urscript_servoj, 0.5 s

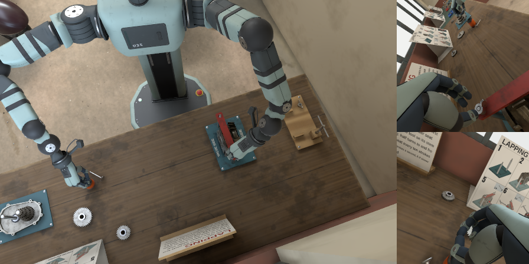R joints 106 67 55 102 27 5 -48, 537 -284 113, 0 37 -93, 100 -2 -1, 0, tips 14 33 90, 17 42 91, 6 37 57, -8 35 51. L joints 132 19 -18 91 -45 -29 -64, 519 261 174, 0 0 -100, -43 90 0, 15, tips 13 -26 104, 20 -56 105, 6 -52 104, -8 -33 50. Torso joints 806. Base. Camera 802 117 1335, -31 2 -95, 12 99 -2
servoj([1.8465, 1.1616, 0.9516, 1.7855, 0.4690, 0.0797, -0.8465]) # right
rq_move(255) # right
set_thumb([0.014, 0.033, 0.090]) # right
set_index([0.017, 0.042, 0.091]) # right
set_middle([0.006, 0.037, 0.057]) # right
set_ring([-0.008, 0.035, 0.051]) # right
servoj([2.2953, 0.3280, -0.3055, 1.5917, -0.7873, -0.5009, -1.1198]) # left
rq_move(207) # left
set_thumb([0.013, -0.026, 0.104]) # left
set_index([0.020, -0.056, 0.105]) # left
set_middle([0.006, -0.052, 0.104]) # left
set_ring([-0.008, -0.033, 0.050]) # left
set_torso([0.806])
set_base([0.000, 0.000, 0.0000])

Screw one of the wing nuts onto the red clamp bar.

servoj([1.8448, 1.1588, 0.9518, 1.7813, 0.4679, 0.0778, -0.8461]) # right
set_thumb([0.015, 0.036, 0.089]) # right
set_index([0.017, 0.040, 0.090]) # right
servoj([2.4908, 0.0421, -0.1859, 2.0488, -0.1316, 0.1904, -0.0702]) # left
rq_move(185) # left
set_thumb([0.013, -0.022, 0.105]) # left
set_index([0.020, -0.057, 0.105]) # left
set_middle([0.006, -0.056, 0.105]) # left
set_ring([-0.008, -0.033, 0.055]) # left
set_base([0.000, 0.000, 0.0003])
